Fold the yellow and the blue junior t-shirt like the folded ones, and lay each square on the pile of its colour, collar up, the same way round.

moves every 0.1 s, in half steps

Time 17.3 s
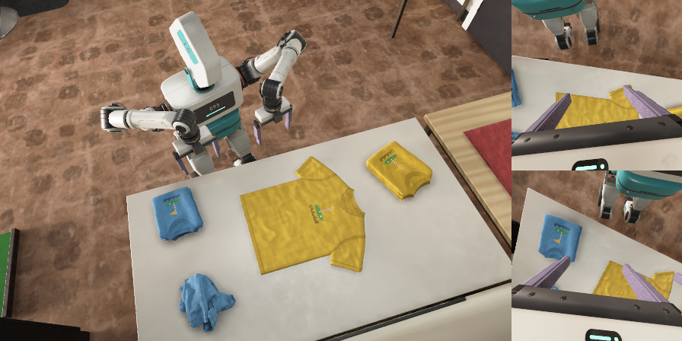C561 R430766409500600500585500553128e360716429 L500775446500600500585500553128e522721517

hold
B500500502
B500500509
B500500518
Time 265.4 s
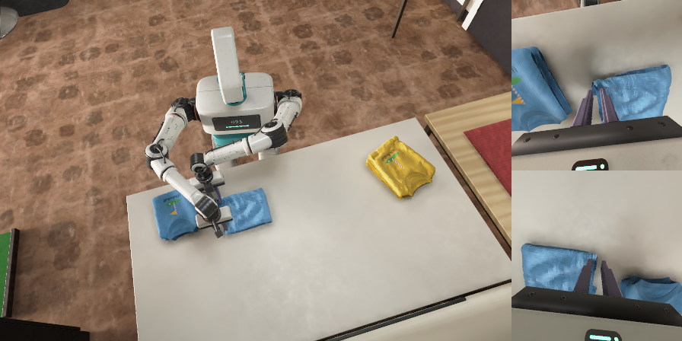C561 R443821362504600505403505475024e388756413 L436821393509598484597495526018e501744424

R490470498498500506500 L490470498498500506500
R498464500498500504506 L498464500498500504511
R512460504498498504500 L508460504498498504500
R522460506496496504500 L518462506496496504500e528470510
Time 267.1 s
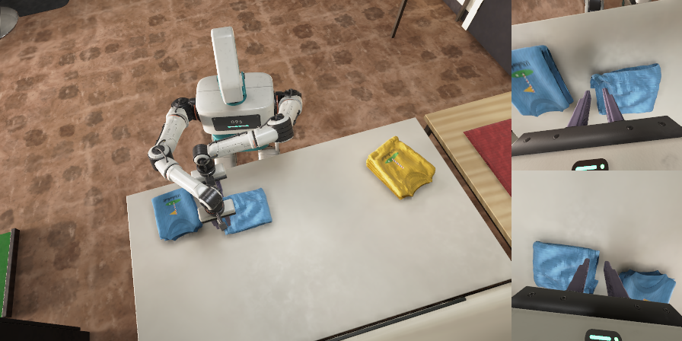C561 R447811363500600502404500473045e392757412 L438811394505598482596500527030e506737426

R526500510498500500500 L526500506498500500500
R544498514 L542498512
R558500518498500502500 L556500516498500500500
R564502518496500502500 L564502518496500502500e568480510
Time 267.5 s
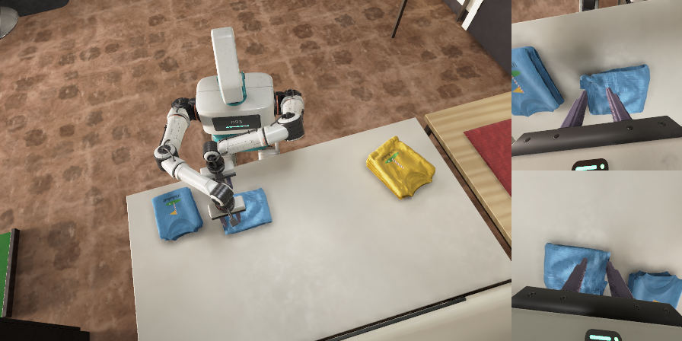C561 R457811366499600500404499473046e398757411 L448811396505598480596501527045e516735426

R566502518 L568502520e570480514
R566502520496500500500 L566502520498500500500
R564502520496500500500 L564502518498500500500
R560502518496500502500 L562502518498500500500
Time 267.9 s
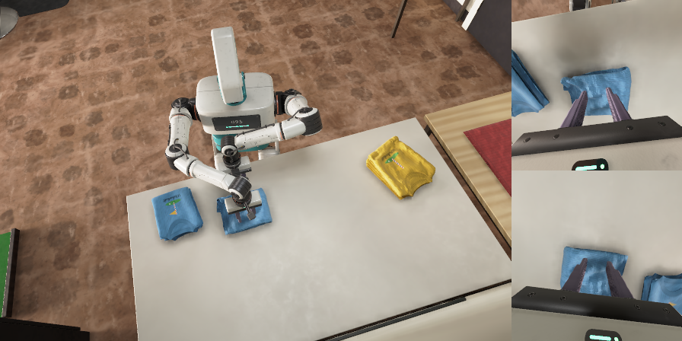C561 R471811370498600497404497473046e409756412 L463811400503597477596503527045e531732429

R560506518496500502500 L560504518496500500500
R558510516496500502500 L558508518496498500500
R556516516496500500500 L556516518498498502500e554500522
R554524516496500500500 L554526516498500502500
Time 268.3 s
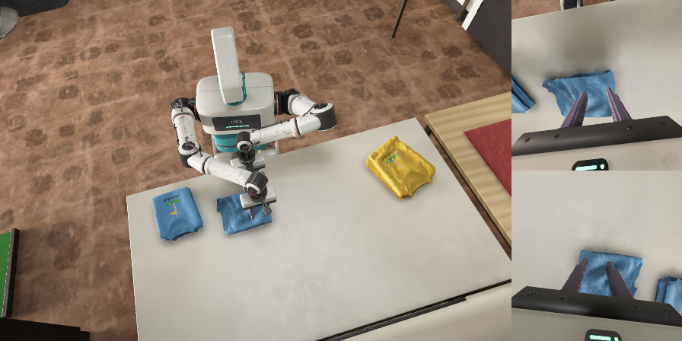C561 R484814374497600494404495473046e420757414 L476814404502597474596505527045e545732433

R550530514496500502500 L548530514496500502500
R542530512496500502500 L542530512
R530526510 L532524510498500500500
R520518506498500500500 L520518506498500500500
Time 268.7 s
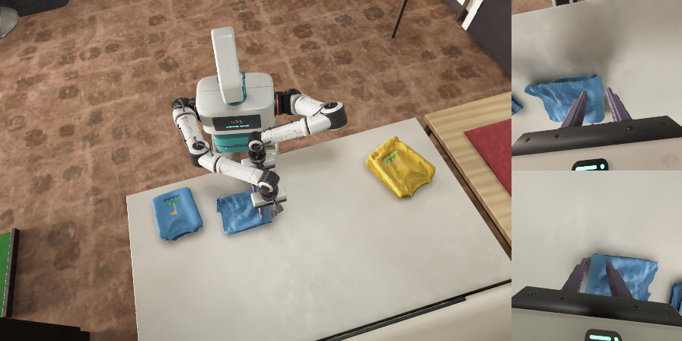C561 R492820376495600492404493473046e429760417 L484820407501596472596507527045e554735436

R510508502 L510510504
Re502508498
R500500500
hold
